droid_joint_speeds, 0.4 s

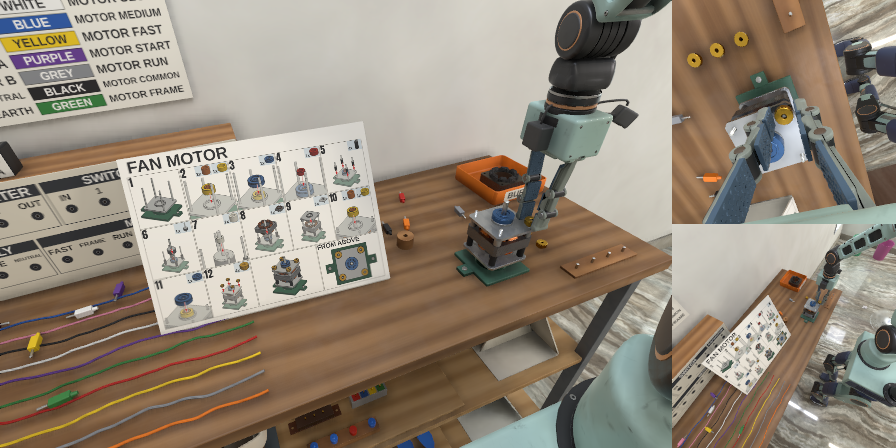R joints 61 24 33 119 -19 43 -101, 376 -225 132, 0 0 -100, -100 9 0, 25. Torso joints 405. Base. Camera 16 244 489, 77 -24 -59, -33 -94 -6

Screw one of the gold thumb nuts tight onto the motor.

[0.00, 0.00, 0.00, 0.00, 0.00, 0.00, -0.02, 0.94, 0.000, 0.000, 0.000, 0.000]
